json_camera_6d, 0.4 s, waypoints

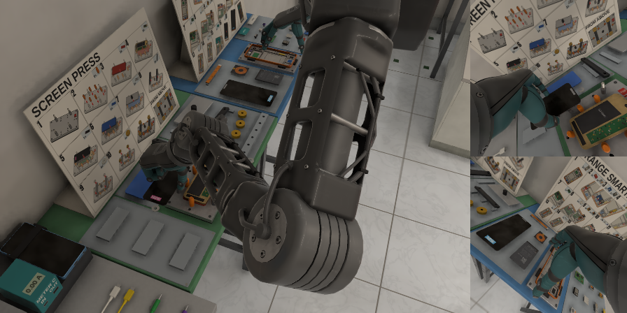R 147 -328 1279, -2 68 73, -98 -16 13, 96, tips 15 -12 123, 21 106 124, 4 106 125, -13 107 122. L -152 53 935, -2 68 73, 92 29 -25, 35, tips 15 -13 124, 15 -80 125, 7 -45 63, -10 -43 56. Base. Camera 801, 2 -68 -73
{"right": {"position": [0.147, -0.328, 1.279], "rotation": [-0.209, 0.713, -0.670, -0.978, -0.163, 0.131], "gripper": 0.096, "thumb": [0.015, -0.012, 0.123], "index": [0.021, 0.106, 0.124], "middle": [0.004, 0.106, 0.125], "ring": [-0.013, 0.107, 0.122]}, "left": {"position": [-0.152, 0.053, 0.935], "rotation": [0.387, -0.673, 0.630, 0.922, 0.294, -0.252], "gripper": 0.035, "thumb": [0.015, -0.013, 0.124], "index": [0.015, -0.080, 0.125], "middle": [0.007, -0.045, 0.063], "ring": [-0.010, -0.043, 0.056]}, "base": [0.000, 0.000, 0.000]}

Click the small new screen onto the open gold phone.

{"right": {"position": [0.147, -0.328, 1.279], "rotation": [-0.209, 0.713, -0.670, -0.978, -0.163, 0.131], "gripper": 0.096, "thumb": [0.015, -0.012, 0.123], "index": [0.021, 0.106, 0.124], "middle": [0.004, 0.106, 0.125], "ring": [-0.013, 0.107, 0.122]}, "left": {"position": [-0.080, 0.023, 0.962], "rotation": [0.387, -0.671, 0.632, 0.922, 0.293, -0.254], "gripper": 0.019, "thumb": [0.015, -0.031, 0.122], "index": [0.016, -0.063, 0.123], "middle": [0.007, -0.045, 0.063], "ring": [-0.010, -0.043, 0.056]}, "base": [0.000, 0.000, 0.000]}
